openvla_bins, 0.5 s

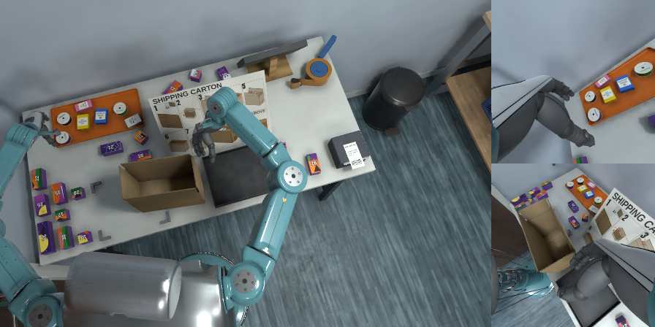R -126 -24 1187, 7 89 44, -61 -31 73, 53, tips 15 13 124, 21 81 125, 4 81 125. L -695 -115 1315, 0 30 95, 44 86 -27, 88, tips 15 5 124, 21 -98 125, 4 -98 125. Base. Camera 2226, -1 -30 -96

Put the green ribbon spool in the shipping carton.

128 128 128 128 128 128 140 128 128 128 128 128 128 128 128 128 128 128 128 128 128 128 236 128 128 128 128 128 128 128 128 128 122 173 77
